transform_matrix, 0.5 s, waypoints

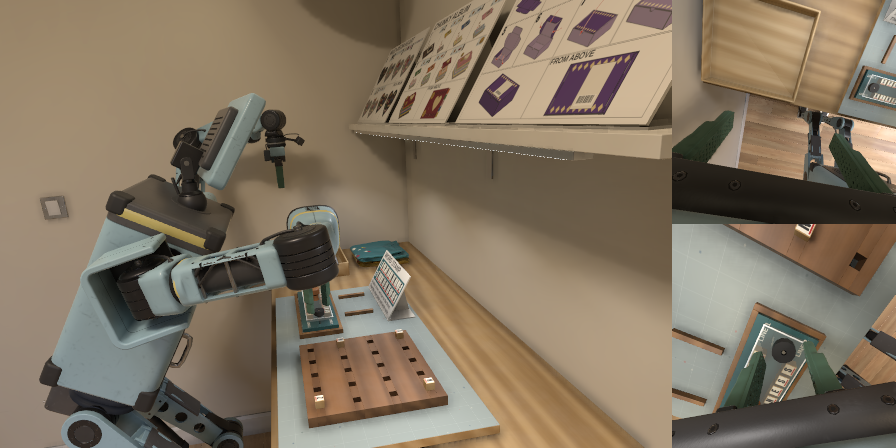R 408 -77 95, 0 0 -100, -79 -61 0, 44. L 358 394 352, 0 0 -100, 0 -100 0, 110. Base. Camera 326 -1093 554, 14 96 -24, 98 -16 -8
right matrix: 0.610 -0.792 -0.003 0.408 -0.792 -0.610 0.003 -0.077 -0.004 0.000 -1.000 0.095; gripper: 0.044
left matrix: 1.000 0.000 0.000 0.358 0.000 -1.000 0.000 0.394 0.000 0.000 -1.000 0.352; gripper: 0.110
base: 0.000 0.000 0.000

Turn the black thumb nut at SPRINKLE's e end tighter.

right matrix: 0.611 -0.792 -0.001 0.398 -0.792 -0.611 0.003 -0.072 -0.004 -0.001 -1.000 0.181
